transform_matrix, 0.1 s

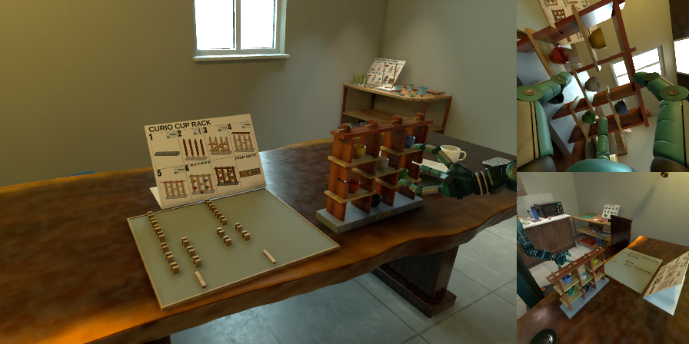R 461 -395 227, 65 -76 3, -60 -49 64, 104, tips 0 -61 153, 52 30 153, -52 30 153. Base. Camera 888 564 605, 3 -92 -39, -100 -4 2
matrix: 0.467 -0.597 0.653 0.461 0.438 -0.485 -0.757 -0.395 0.768 0.639 0.034 0.227; gripper: 0.104; thumb: 0.000 -0.061 0.153; index: 0.052 0.030 0.153; middle: -0.052 0.030 0.153
base: 0.000 0.000 0.000

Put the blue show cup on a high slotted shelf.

matrix: 0.454 -0.569 0.685 0.473 0.490 -0.483 -0.726 -0.372 0.744 0.666 0.060 0.223; gripper: 0.136; thumb: 0.000 -0.079 0.153; index: 0.068 0.039 0.153; middle: -0.068 0.039 0.153
